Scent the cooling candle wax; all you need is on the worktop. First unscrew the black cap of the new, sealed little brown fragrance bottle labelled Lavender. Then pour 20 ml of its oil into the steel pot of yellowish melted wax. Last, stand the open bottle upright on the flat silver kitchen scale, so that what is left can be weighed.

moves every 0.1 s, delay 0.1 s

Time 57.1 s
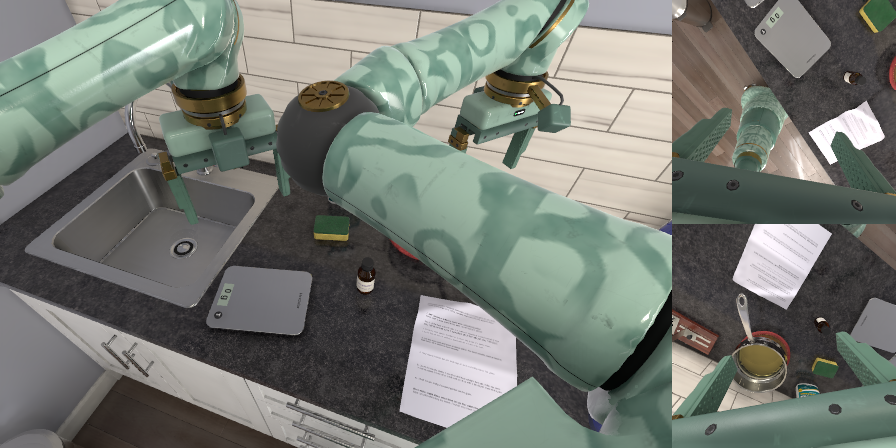C546 R555587360500600499410500457110e499541316 L470579336501600500590499544110e423539282

hold
R501499499 L500500499
R503498499501500499500
R507495499501501498500
R512492499502501496500e504507503
R518489498502501494500e504512503
R521486497503501493500e507513505
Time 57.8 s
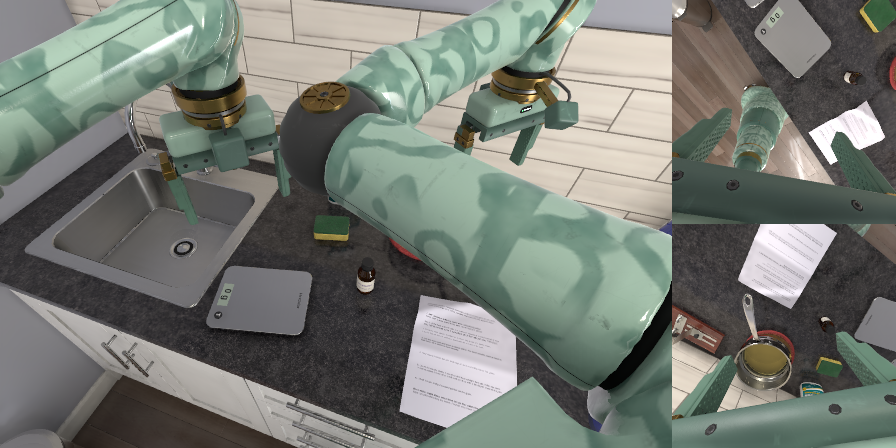C546 R559584360505600502410505458110e500544317 L470579336501600500590499544110e423539282

R524482496504502492500e509515506
R525477496505501489500e509517505
R526474495505500487500e509519504
R524471494506499486500e511522504
R522468492506498484500e513525504
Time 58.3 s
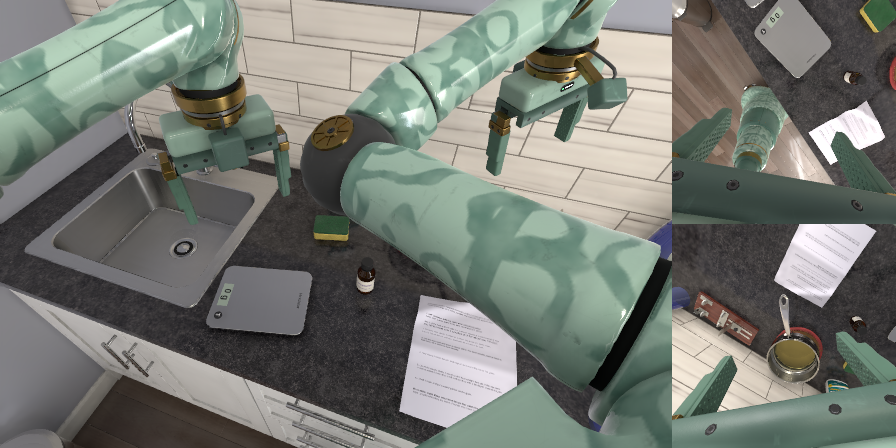C546 R572573358524597510412525460110e505553319 L470579336501600500590499544110e423539282

R518466492505497481500e514528502
R515463492505496479500e517530502 L500499500
R511463494505495476500e521535500
R511465496504496471500e527542498
R512468502504497464500e537550494
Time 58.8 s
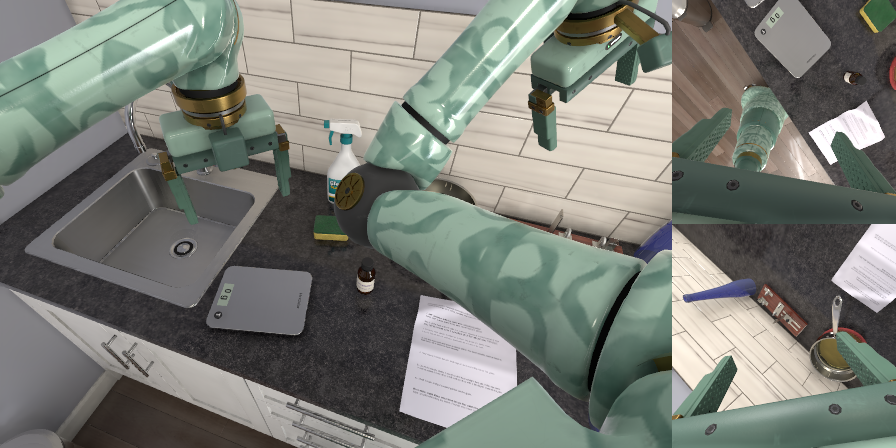C546 R580554354557579522432560459110e515571320 L470579336501600500590499544110e423539282

R511471510503497458500
R507475518502496454500
R500481524501493453500e563551477
R489488528500489451500e565545471
R476498531496484452500e567536466
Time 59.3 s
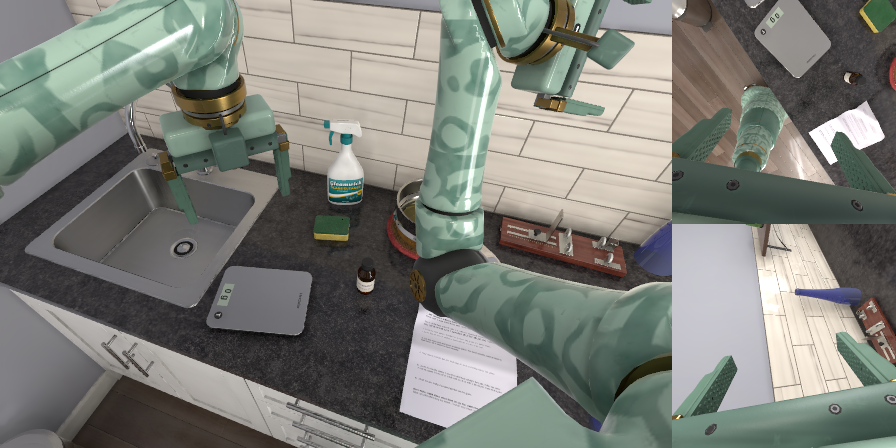C546 R582540363594514532501591459110e545598310 L470579336501600500590499544110e423539282

R464512532492480453500e568527464
R455529530488476455500e568518461
R450547526484473459500e565509461
R447564522479470461500e563499463
R446582517473467464500e562490468
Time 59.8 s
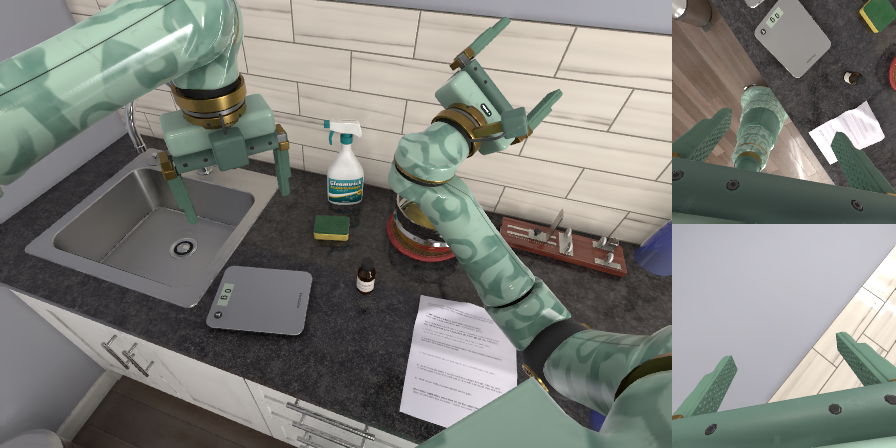C546 R560555378557459571580548464110e579605291 L470579336501600500590499544110e423539282

R449592508469465470500e557482475
R454594497466465476500e551476483
R460586486466467482500e542474490
R467571479469471487500e533474496
R473557475473475491500e526476500
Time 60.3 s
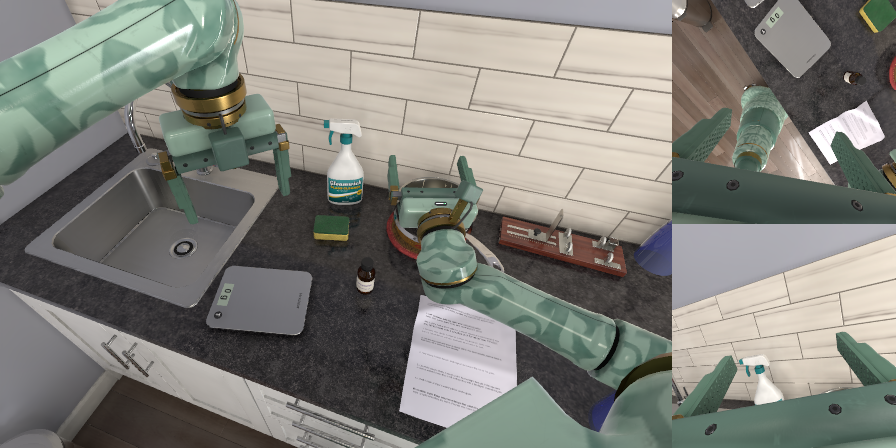C546 R535601377489497599599497511110e603594283 L470579336501600500590499544110e423539282

R479543473478480495500e520479502
R484532475483484497500e516483503
R487523479487487498500e512486503
R491516483490490499500e509490502
R494509488494493500500e506492502
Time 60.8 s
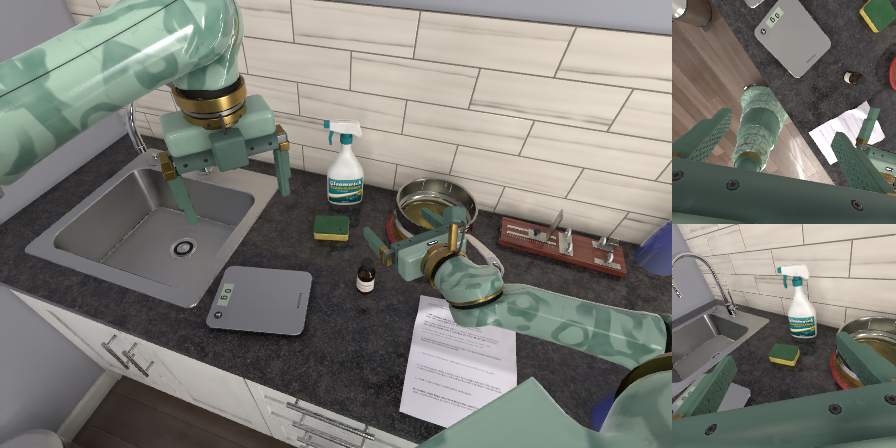C546 R526620364460530586590498543110e610587283 L470579336501600500590499544110e423539282

R497504494497497500500e503496501
Re501498501
hold
hold
R500501500 L500501499
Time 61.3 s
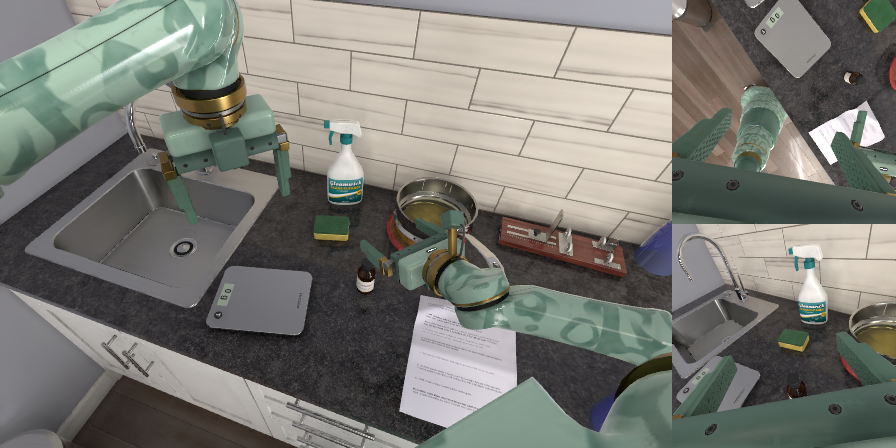C546 R525622362456534583589500546110e611586284 L470579336501600500590499544110e423539282

R500505500e501504502 L500505499e498496500
R500511499e502509503 L500511499e497497499
R500517500e502515504 L500517500e497503499
R500522500e501519503 L500522500e498509500
R500527500e499522501 L500527500e498514500
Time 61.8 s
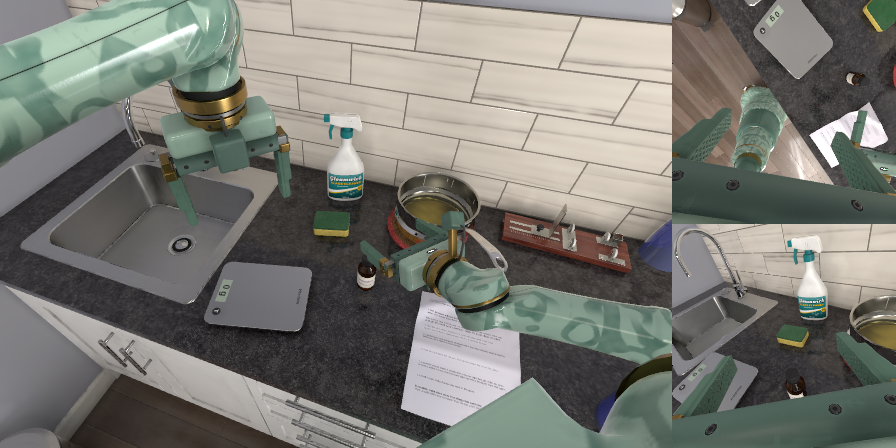C546 R525622361456534583589500546110e611585285 L470580336501600500590500544110e422533282

R500525500e500520501 L500524500e498515500
R500522499e500519502 L500522499e498515500
R500519499e501518502 L500520499e499514500
R500518500e501518502 L500519500e499515501
R500519500e501518502 L500519500e499515501
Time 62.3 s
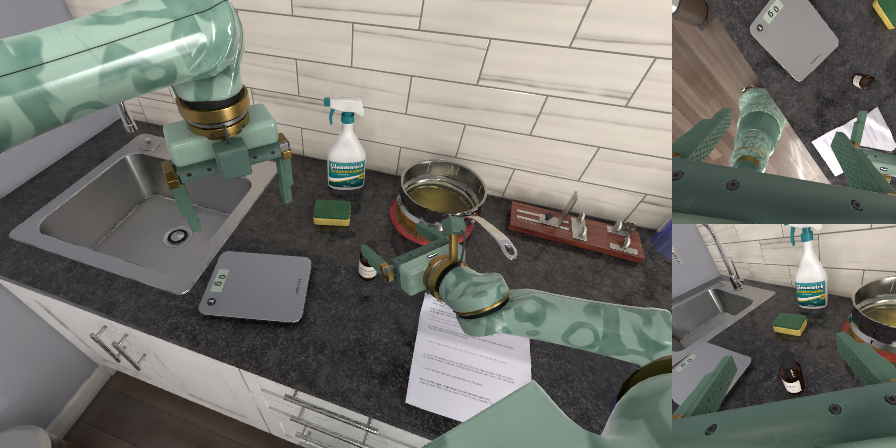C546 R525623361456534583589500546110e612584285 L470581335501600500590499544110e421530281

R500520500e501519501 L500520500e499516501
R500520500e501519501 L500520499e498516501
R500520499e501519502 L499519499e498516501
R500520499e501519502 L499520499e498516501
R500520500e501519502 L500519500e499515501
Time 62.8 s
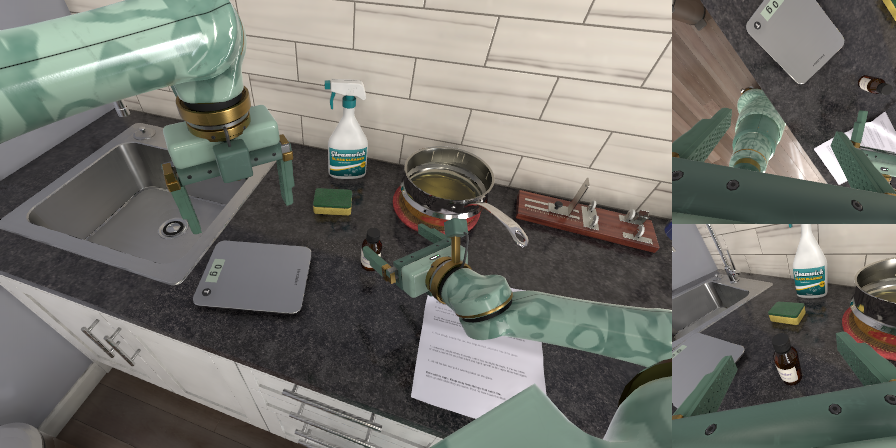C546 R526623359456534583589500546110e613583284 L471581334501600500590499544110e421528280

R500520500e501519502 L500520500e499515502
R500519500e501519503 L500520500e499515502
R500516499e502516504 L500516499e498513501
R500510499e502511504 L500509499e499507501
Re501504502
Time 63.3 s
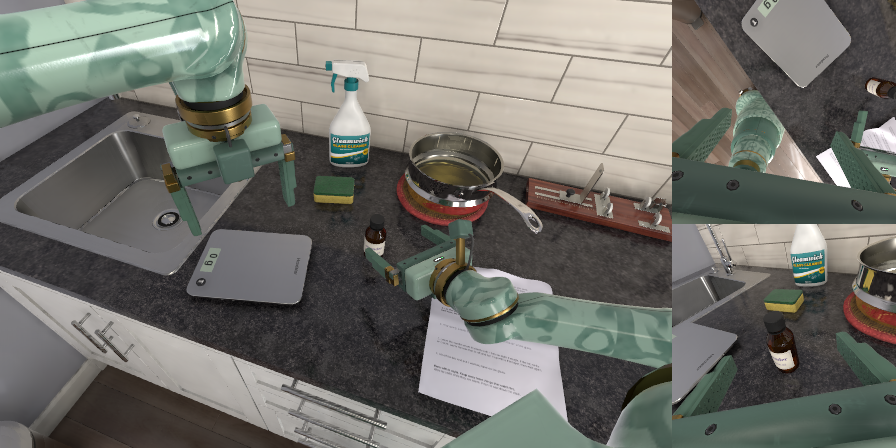C546 R527621357456534583589500546110e614581284 L472579332501600500590499544110e421524279

hold
hold
hold
R500500500
R499501501500500500473 L500500499500503500460
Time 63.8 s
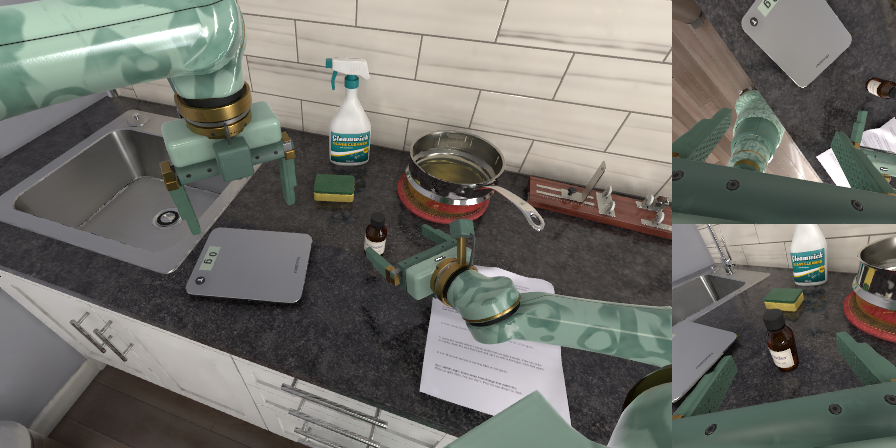C546 R527621357456534583589500546110e614581284 L472579332501600500590499544110e421523279

R497505504 L500500499500513500460
R494512508 L500500500500526500460
R489520516 L500500500500540500485
R485525522 L500500500499550500500
R484524525 L500500500499554500500
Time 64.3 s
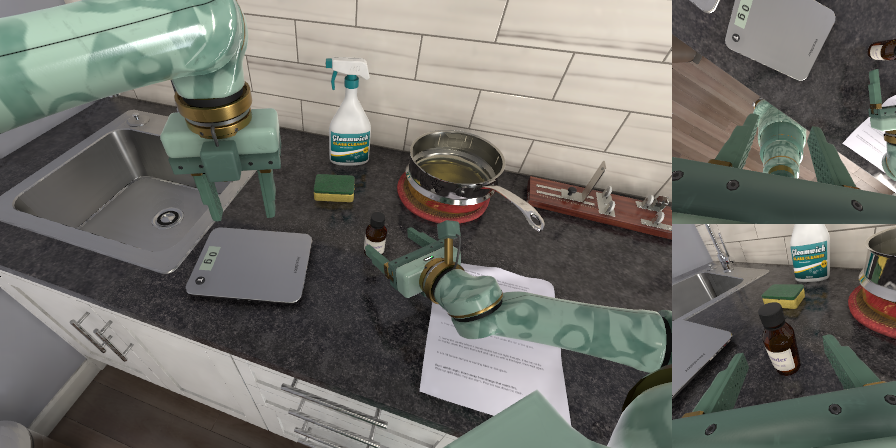C546 R523629364456534583589500546083e607589286 L472579332501600499599499490055e421529280

R485521525 L500500500500554500500
R487516522 L500500499500555500500
R490510516 L500500499500555500500
R494506511 L500500500500554500500
R497503506499500500460 L500500499500553501500e504520501
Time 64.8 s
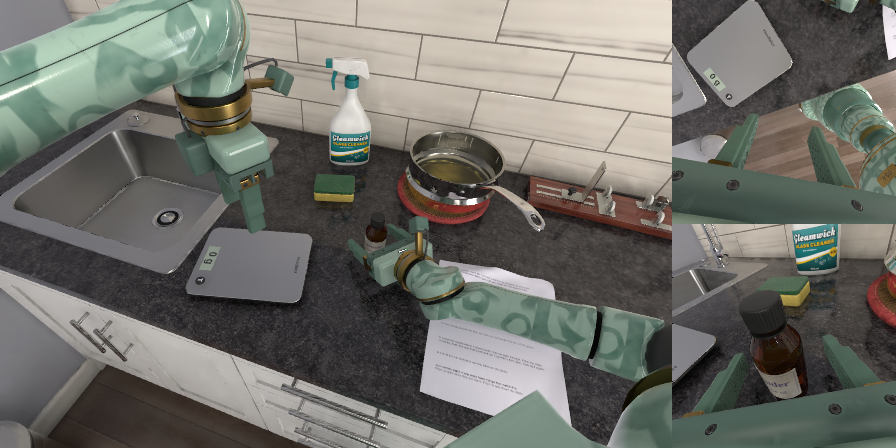C546 R516637374456534583589500546083e597595291 L472579332501600499545499410055e422537281

R499500502500500500460 L500500499500554501500
R501500500500500500460 L500500500500555500500
R501500500500500500460 L500500500500554500500
R500500500500500500490 L500500500500554500500e503507500
R500500500500500500490 L500500500500554501500e501500500
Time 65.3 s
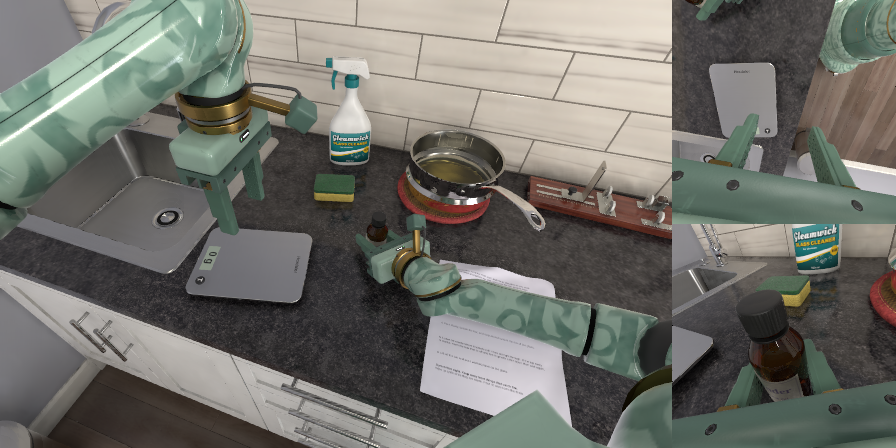C546 R516637375456534583589500546040e597595291 L472579332500600499448499415055e424545281

R500499499500500500490 L500500500500554501500e500499500
R499494496 L501500499500554500500e499501500
R497488492 L501499499499554500500e499501499
R494481483 L500499499500553500500e499499500
R490477472 L500500499500549500500
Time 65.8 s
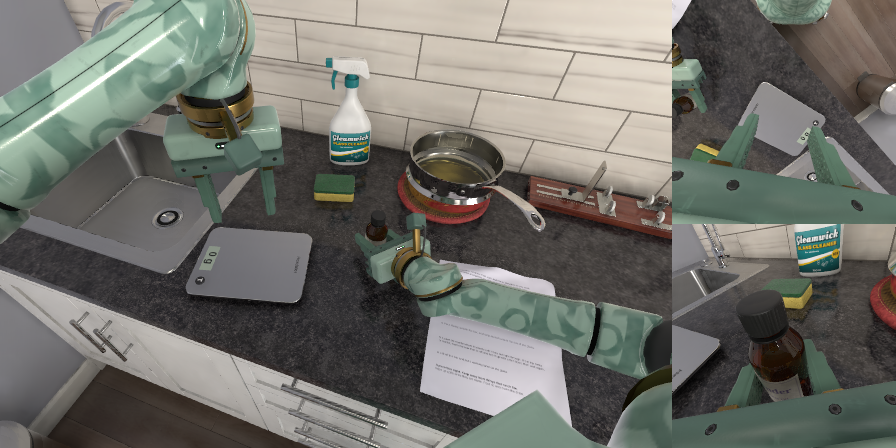C546 R515633371456534583589500546040e599594291 L472579332499600500400499496055e424545281

R486477461 L500500499500536500500e500502500
R484482453 L501500499500522500500e498496500
R482487450 L505501499500513500500
R481491450500499500500 L512503498500509500500
R483495453 L523505498500512500500
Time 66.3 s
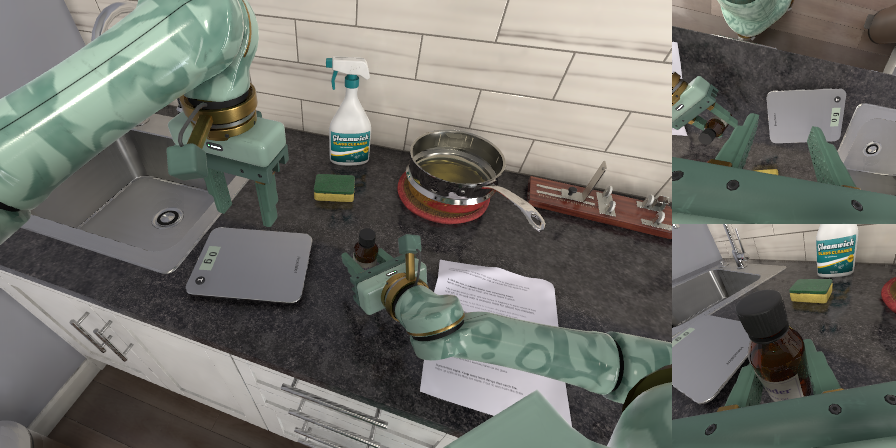C546 R507624347456534583588500547040e600598282 L474580331500600500408500538055e426545282

R486497461 L531507497500516500500e521501505
R490499473 L537508496500518500500
R494499484 L536507496500518500500e526500504
L535508496500519500500e527501503
L532510497500519500500e526505501
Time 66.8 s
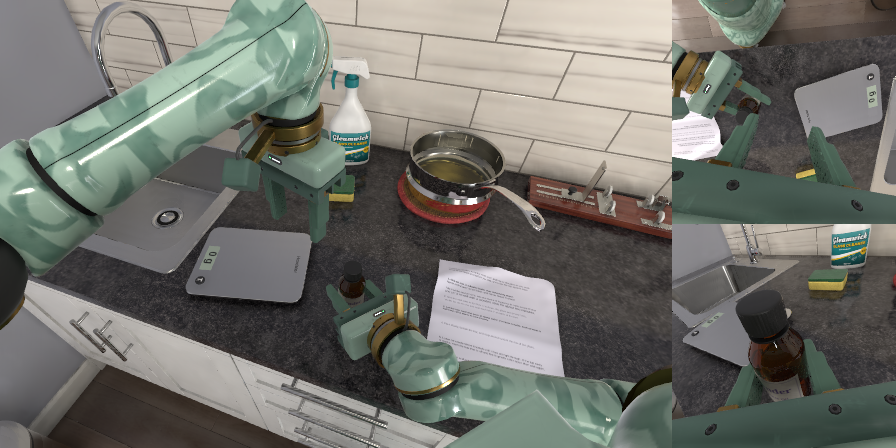C546 R502623335456534583588500547040e597602274 L492584330499600500425499566055e439546284

L529513497500519499500e524507501
L525516497500519499500e520507500
L520520497500518500500e516508499
R500499499 L515521498500516500500e510504499
L508517499500512500500e504500500
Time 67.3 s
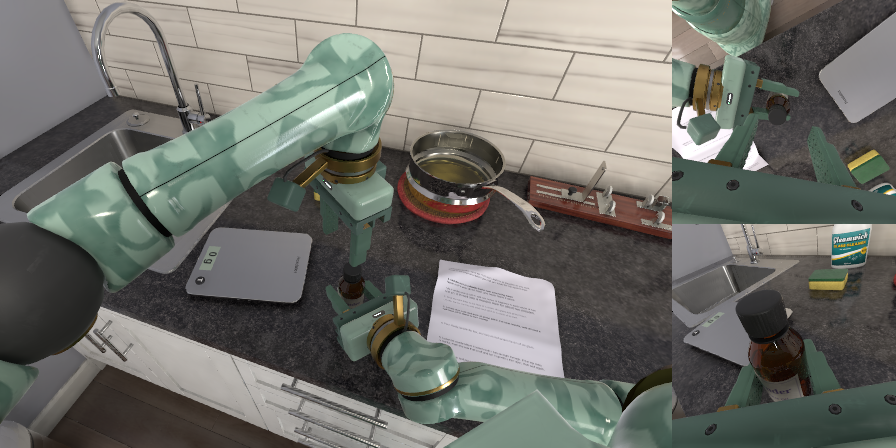C546 R502623335456534583588500547040e597602275 L505593328500600500451500587055e449549283

L503511500500507499500e500499500
L501505500500503499500e499499500
hold
hold
hold
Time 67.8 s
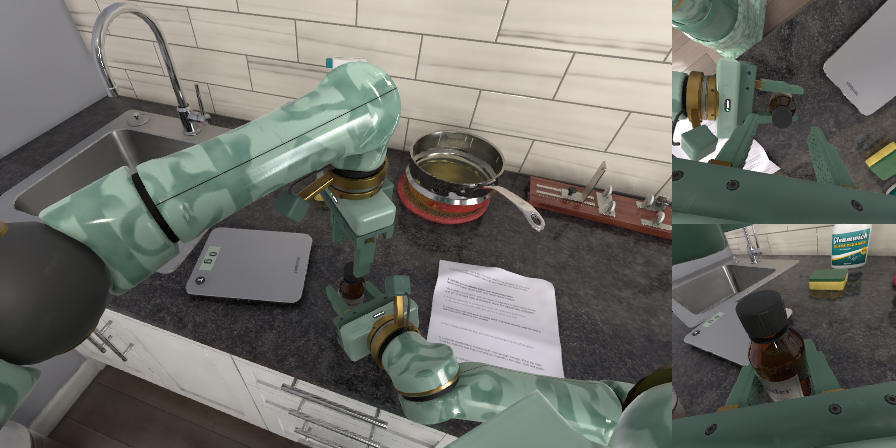C546 R502623335456534583588500547040e597602274 L506596329500600500457500590055e449549284

hold
hold
L500499498
hold
hold
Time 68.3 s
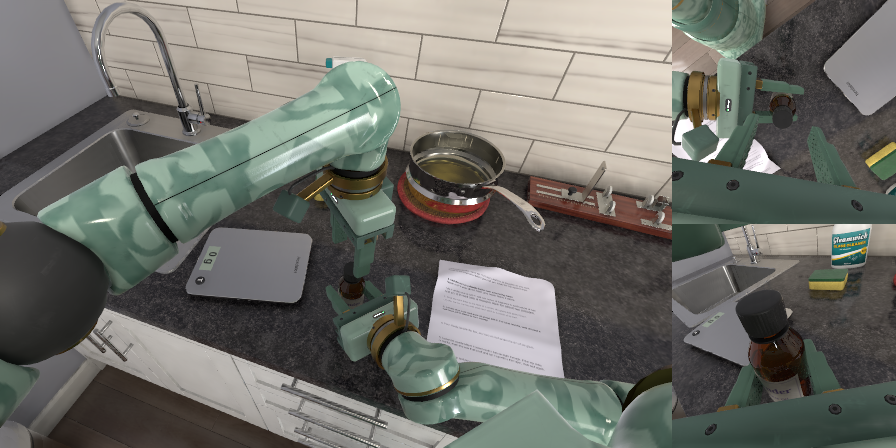C546 R502623335456534583588500547040e597602274 L506596328500600500457500590055e449549284

R499499499 L500500499500500500487
R494496497 L497504497
R489492494 L493508494
R485489492 L488511493
R485488492 L487512492
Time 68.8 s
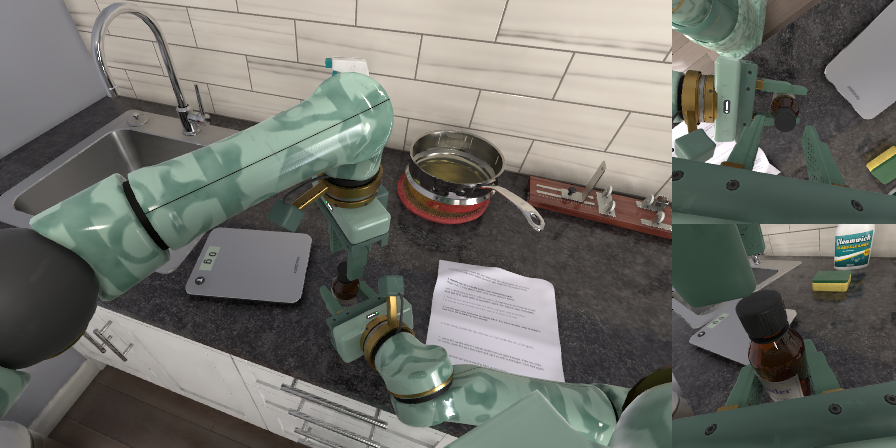C546 R498621333456534583588500547040e593604274 L503599326500600500457500590042e445551283

R490492495 L491511494
R495496497 L496509497500500500460
L499505499500500500460
L501502498499499500474
hold
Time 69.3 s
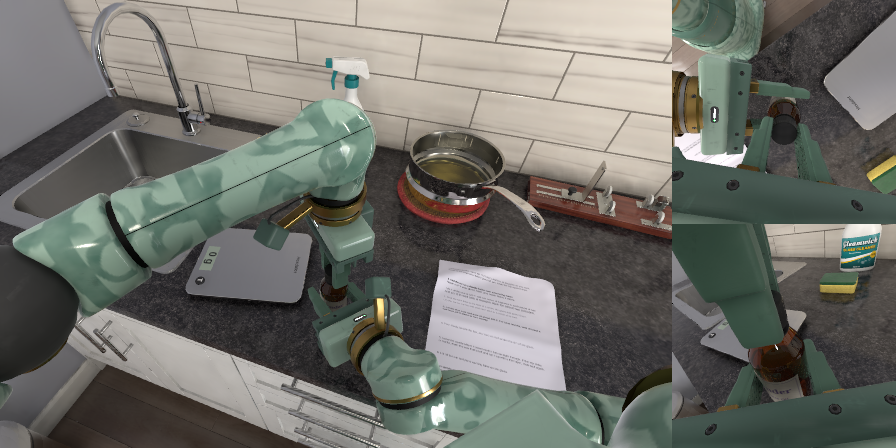C546 R496619331456534583588500547040e591606273 L500603325500600500456500590025e441554283

L501501499500498500500
L501501499500495500500
L501502499499491500500
L501502499499483499500
L501501499500476499500
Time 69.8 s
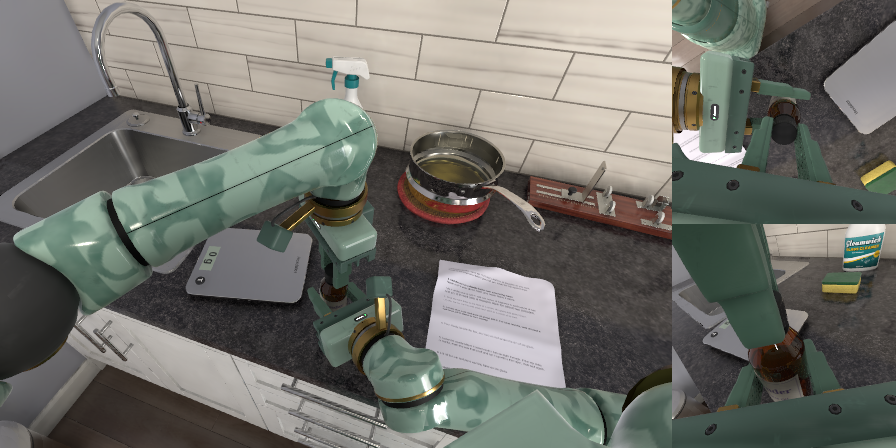C546 R495619331454534582587500549040e591605274 L500603325500600500446500584025e441553283

R500497501 L501501498500469500500
L501501498500462500500
L501501498500455499500
L501501499500449499500
L501502499500447499500
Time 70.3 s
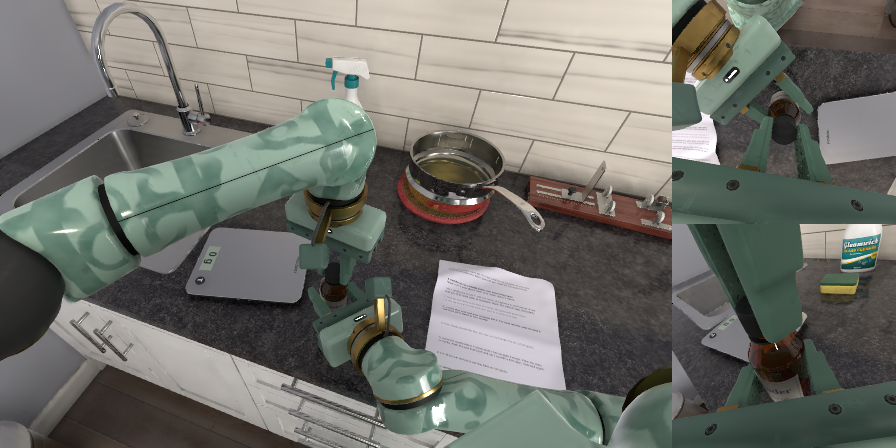C546 R496619331456534583588500547040e591606273 L500602325500600500404500528025e440548284

L501501498500447499500
L501501498500446499500
L501501498500446500500
L501501498500446500500
L502501499500445499500
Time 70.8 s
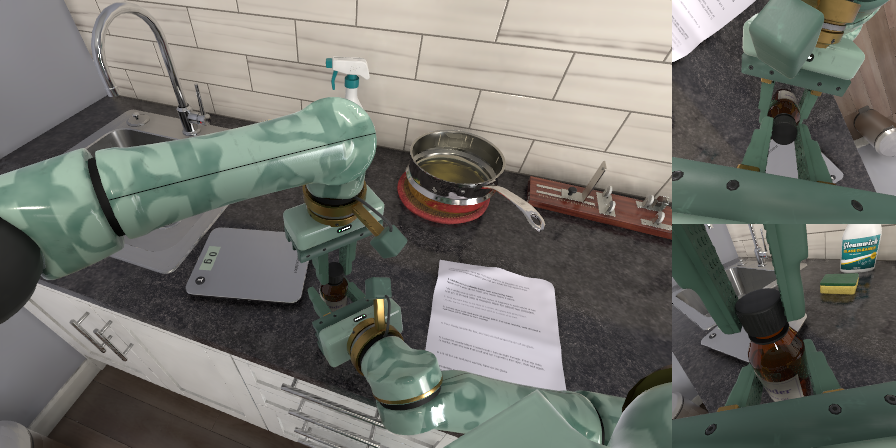C546 R496619331456534583588500547040e591606273 L500602325500600500423500436025e440541284

L502501499500446499500
L501501498500447500500e503484500
L501501498500446500500
L502501498500446500500
L502501499500446500500
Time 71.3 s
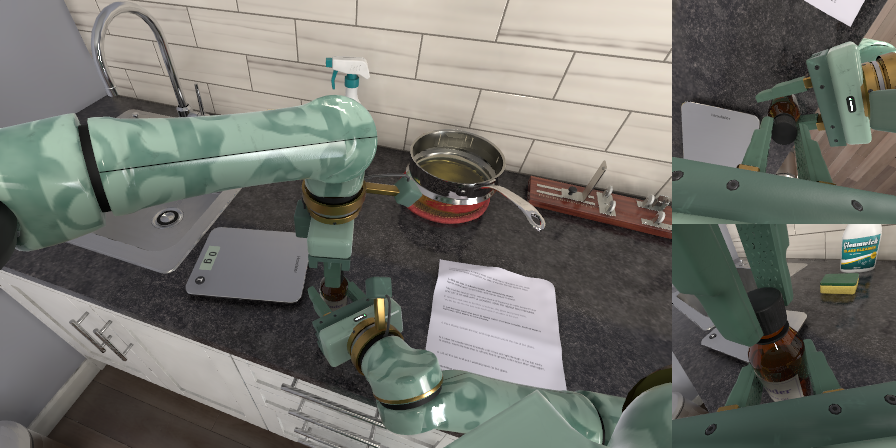C546 R496619331456534583588500547040e591606273 L500602325500600500511500401025e442533284

L502501498500447500500
L501501498500446500500
L501501498500446500500e503493499
L501501499500446500500e502499500
L501501499500446500500e501501500
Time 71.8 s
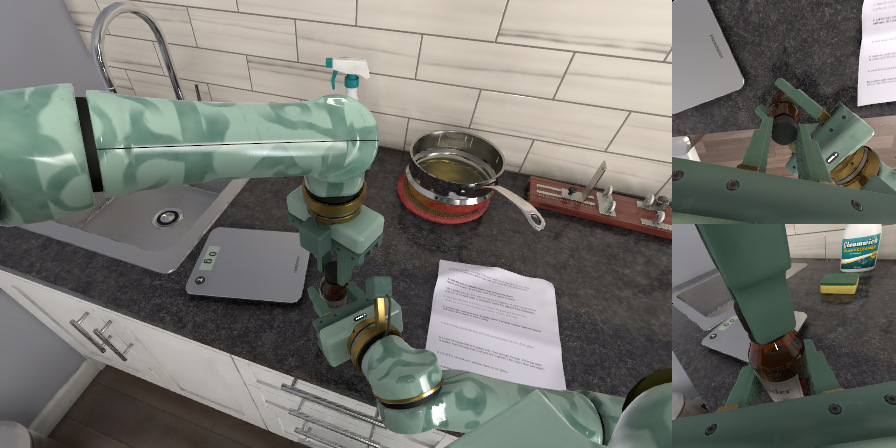C546 R496619331456534583588501547040e591606273 L500602325500600500589500454025e443528284

L501501499500447500500e500502500
L501501498500447500500e500501500
L501501498500446500500e502502501
L501501499500445500500e502500500
L501501499500446500500e502500500
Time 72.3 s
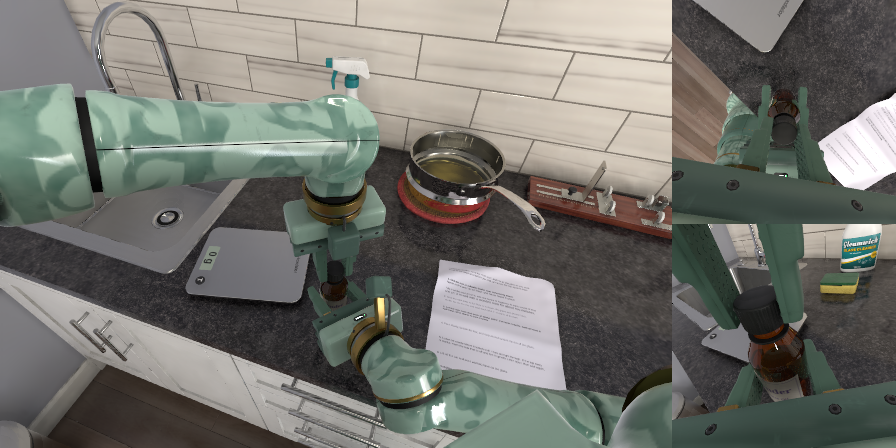C546 R496619331456534583588501547040e591606273 L500602325500600500587500549025e443528284

L500501498500448500500
L501501498499457500500
L501501499499468500500
L501499499500482500500
L501497498500493500500
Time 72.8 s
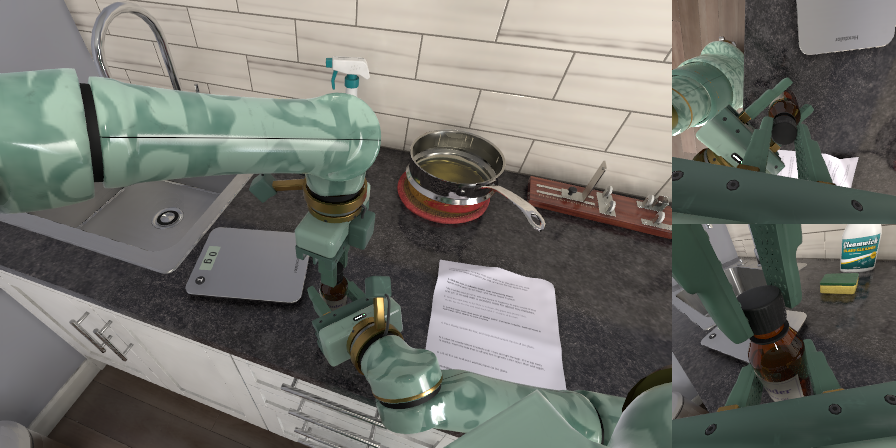C546 R495618331456534583588500547040e590606273 L500601325500600500538500593025e445525283

L500496498
hold
L501498499
hold
hold
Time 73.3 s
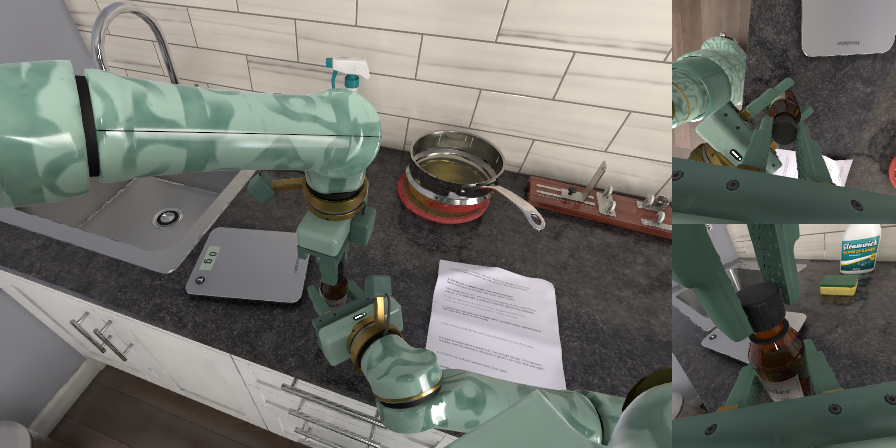C546 R496618332456534583588500547040e590606273 L500600325500600500537500593025e445524283

hold
L501494499
L501488499
R501501501 L500480499500501500500
R503501504499501500500 L498477499500502500500
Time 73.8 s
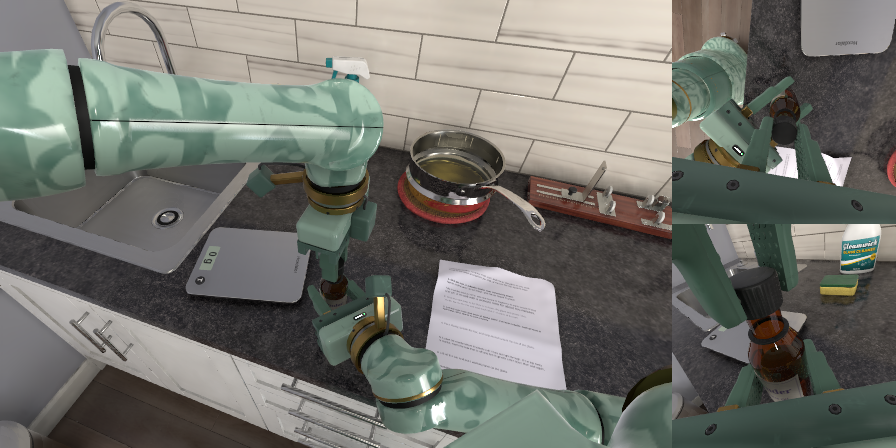C546 R496618332456534583588500547040e591606273 L500596325500600500537500593025e445521282

R508499512498502502500 L494488498500506500500
R514497521497503503500 L490504498500511500500
R521496532496504505500 L487524498500515500500
R526494540494506507500 L485539497499516500500
R529491544493507509500 L485549497500516500500
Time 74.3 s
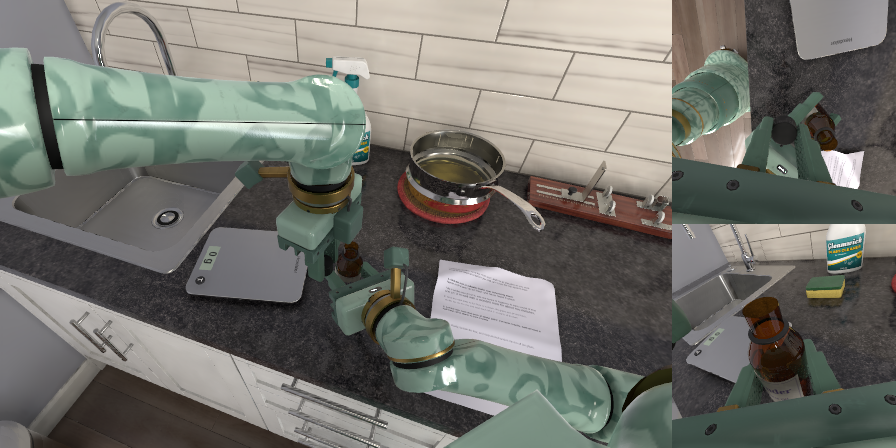C546 R504617345459536583591510541040e596601279 L495602324500600500555500583025e439526283

R529488545492507510500 L487552497500515500500
R529486544492506512500 L488553497500515500500
R530485544491506513500 L489553497500515500500
R529484544491507513500 L492551498500514500500
R528483544491507514500 L494548498501514500500
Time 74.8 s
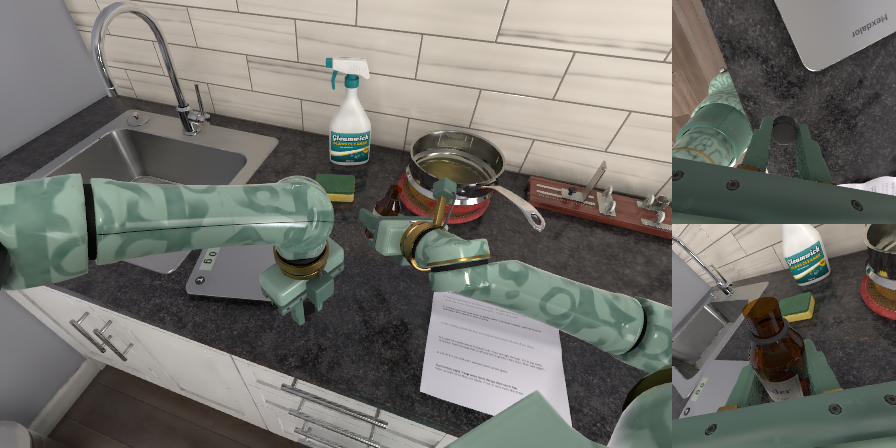C546 R519610369460541582590536526040e605589290 L489630323500600499576501565025e435546283

R528482543492507515500 L496539498501511500500
R527483541492506515500 L498526499500507500500
R527484541492506515500 L499516499
R526485540492506516500 L500509500
R525487538493506516500 L499505500
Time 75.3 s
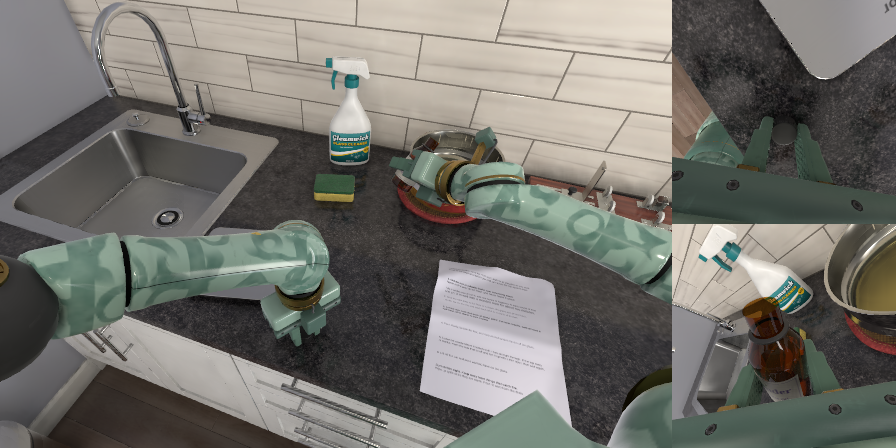C546 R534602393457542580577563509040e610576299 L488643323500600500583500555025e437556282

R523491537493506516500e499488512 L499505500500500500519
R521493535493506515500e497489513
R519494532494505514500e497488513
R516495525495504512500e497490511 L500502500
R512497517497503508500e497493508 L500501500
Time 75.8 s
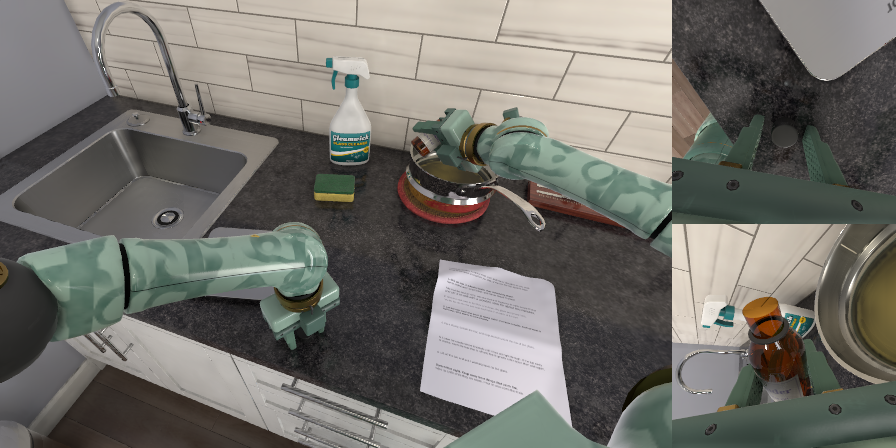C546 R544598410453539579558582494040e609569306 L488644323500600500583500555044e437556282

R506499509499502504500 L500492500
R502500503 L500480500
L500466500
R500499498500500500500 L500459499
L500466499
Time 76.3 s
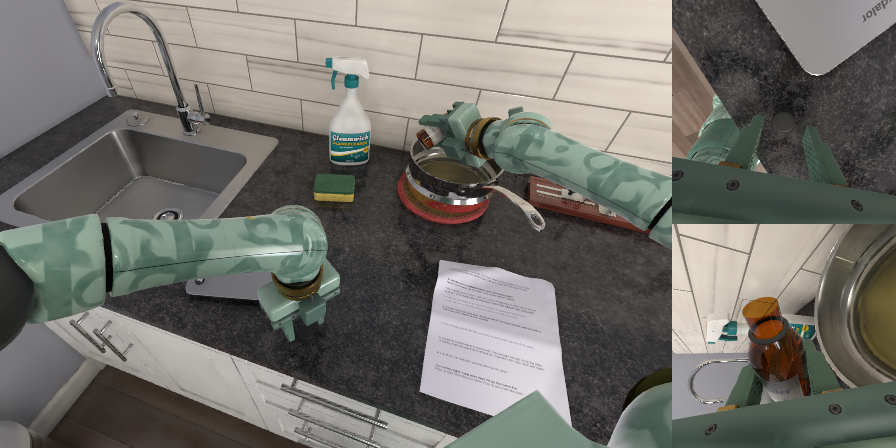C546 R546598412453538580554584492040e608569306 L488632323500600500583500555044e434548283

L500477500
R500499500 L500489500
hold
hold
hold
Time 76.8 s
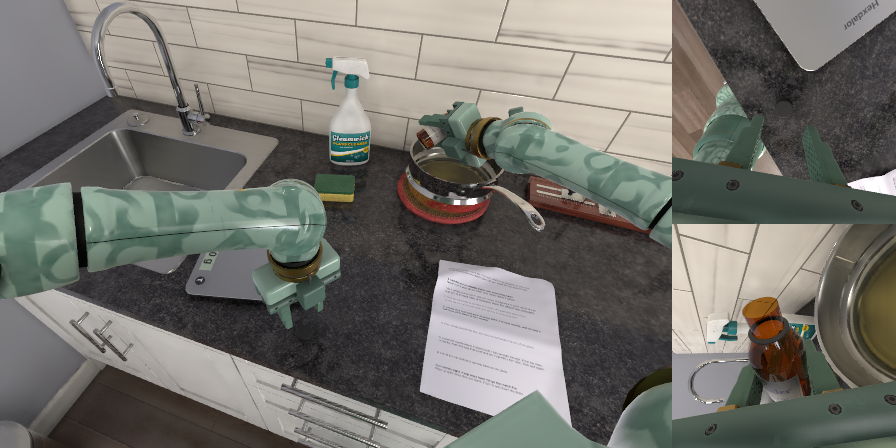C546 R546598412453538580554584492040e608569306 L488626323500600500583500555044e433544283

hold
hold
R500499499
L500499499
R500498499
